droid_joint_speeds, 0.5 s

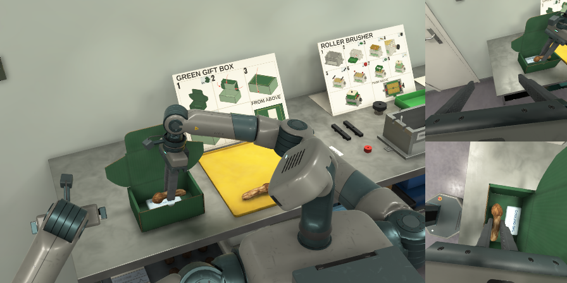R joints 94 -9 -78 67 -87 92 -20, 595 221 941, -2 17 -98, 99 12 0, 21. L joints -40 74 97 144 -87 96 38, 377 495 1101, 76 5 -64, 4 -100 -3, 128. Torso joints 583. Base. Camera -633 371 1947, 81 -20 -56, -26 -96 -5

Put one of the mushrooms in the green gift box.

[-0.13, -0.02, -0.09, -0.03, -0.09, -0.12, -0.03, 0.85, 0.00, 0.00, 0.00, 0.00, 0.00, 0.00, 0.00, 0.00, 0.000, 0.000, 0.000, 0.000]
